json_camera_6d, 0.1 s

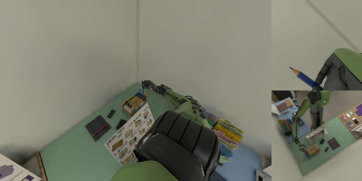R 55 -51 828, -99 11 7, -3 -73 68, 0, tips 18 35 106, 19 55 107, 6 44 65, -10 42 57. Base. Head -49 46. Camera 874, 0 -70 -72
{"arm": {"position": [0.055, -0.051, 0.828], "rotation": [-0.124, -0.670, -0.732, -0.033, -0.735, 0.678], "gripper": 0.000, "thumb": [0.018, 0.035, 0.106], "index": [0.019, 0.055, 0.107], "middle": [0.006, 0.044, 0.065], "ring": [-0.010, 0.042, 0.057]}, "base": [0.000, 0.000, 0.000], "head": [-0.851, 0.800]}

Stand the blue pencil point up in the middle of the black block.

{"arm": {"position": [0.058, -0.065, 0.872], "rotation": [-0.133, -0.712, -0.689, 0.163, -0.701, 0.694], "gripper": 0.000, "thumb": [0.018, 0.039, 0.105], "index": [0.020, 0.050, 0.104], "middle": [0.006, 0.044, 0.065], "ring": [-0.010, 0.042, 0.057]}, "base": [0.000, 0.000, 0.000], "head": [-0.851, 0.800]}
